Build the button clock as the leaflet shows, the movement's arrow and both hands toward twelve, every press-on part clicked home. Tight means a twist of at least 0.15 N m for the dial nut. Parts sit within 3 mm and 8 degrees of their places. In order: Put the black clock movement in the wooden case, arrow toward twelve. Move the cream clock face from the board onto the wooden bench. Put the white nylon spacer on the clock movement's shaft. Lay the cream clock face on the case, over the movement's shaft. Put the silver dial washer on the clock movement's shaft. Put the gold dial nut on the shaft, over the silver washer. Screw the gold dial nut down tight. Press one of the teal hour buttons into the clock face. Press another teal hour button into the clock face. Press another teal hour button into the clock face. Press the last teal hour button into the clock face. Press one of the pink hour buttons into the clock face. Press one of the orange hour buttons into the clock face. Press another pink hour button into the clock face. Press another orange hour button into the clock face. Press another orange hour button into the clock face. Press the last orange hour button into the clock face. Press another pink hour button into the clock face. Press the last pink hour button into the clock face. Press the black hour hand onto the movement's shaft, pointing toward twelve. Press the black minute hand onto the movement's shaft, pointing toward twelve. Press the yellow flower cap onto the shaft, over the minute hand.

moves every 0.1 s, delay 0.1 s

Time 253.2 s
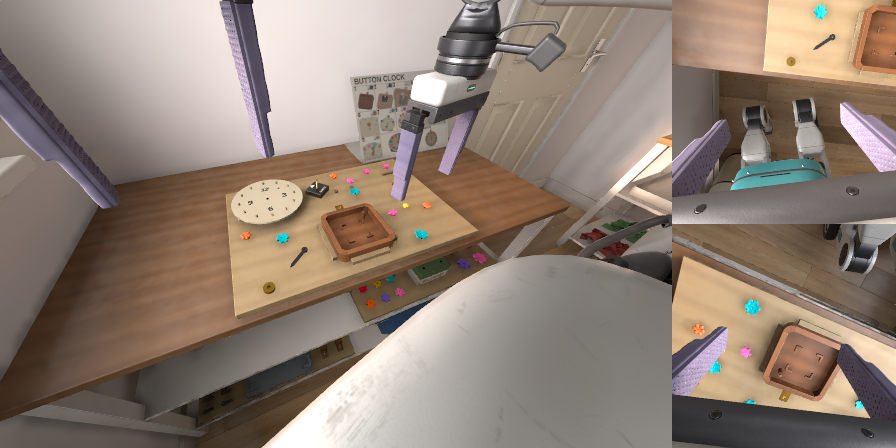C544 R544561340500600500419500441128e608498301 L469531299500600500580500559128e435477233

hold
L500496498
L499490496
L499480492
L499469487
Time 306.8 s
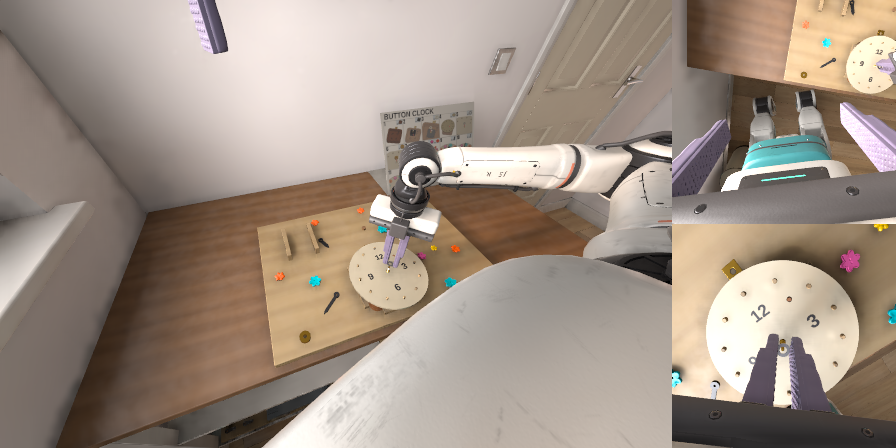C543 R534616333500600500590500457014e606541316 L465507287500600500579500561128e438471224

R500507500
R500509500
R500510500
R500510500
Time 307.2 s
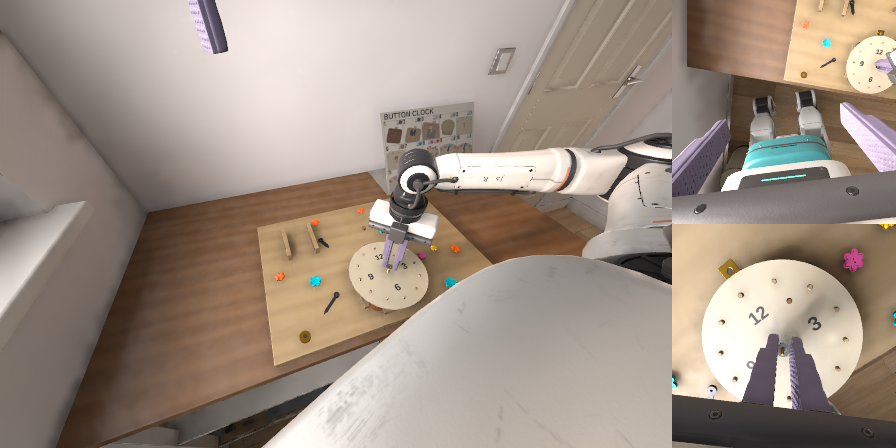C543 R534619333500600500590500457014e606542316 L465507287500600500579500561128e438471224

hold
hold
R501502500
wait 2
R501498501
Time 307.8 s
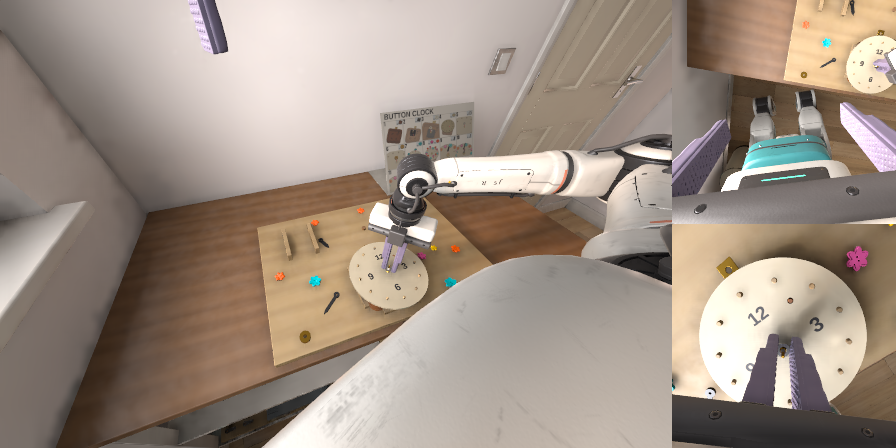C543 R533621333500600500590500457014e606542316 L465507287500600500579500561128e438471224

R501492501
R501487501
R500485500
R499488500
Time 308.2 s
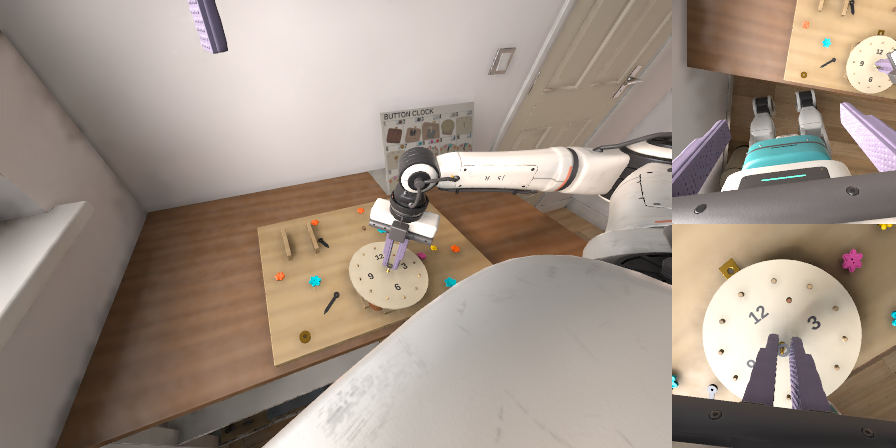C543 R534617333500600500590500457014e606542316 L465506287500600500579500561128e438471224

R500493500
hold
R500500500
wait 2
R499503500
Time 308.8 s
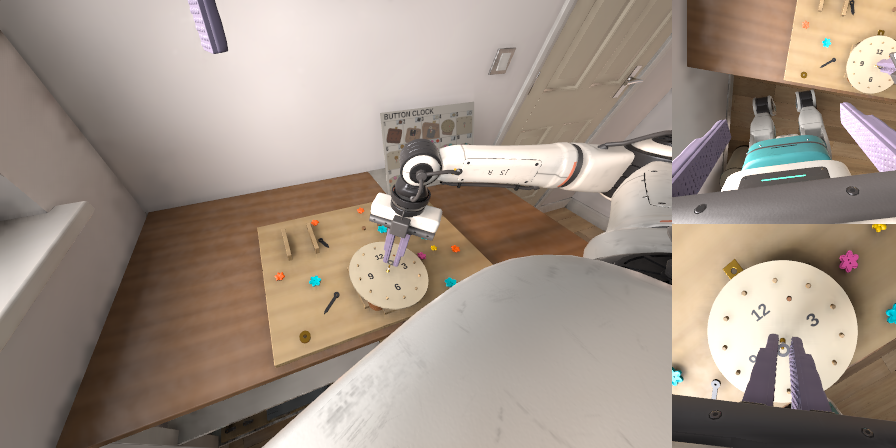C543 R534615333500600500590500457014e606541315 L465507287500600500579500561128e438471224

R499505500
R499505500
R500505500
R500507500
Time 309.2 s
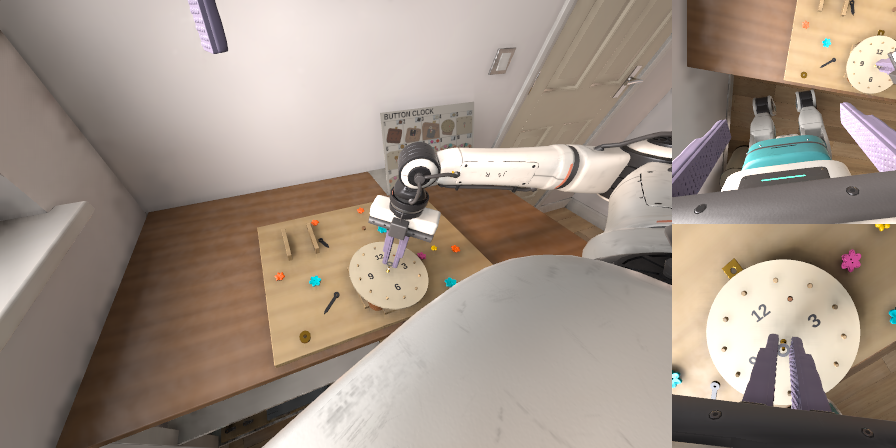C543 R533616333500600500590500457014e606542316 L465507287500600500579500561128e438471224

R500509500
R500510500
R500510500
hold
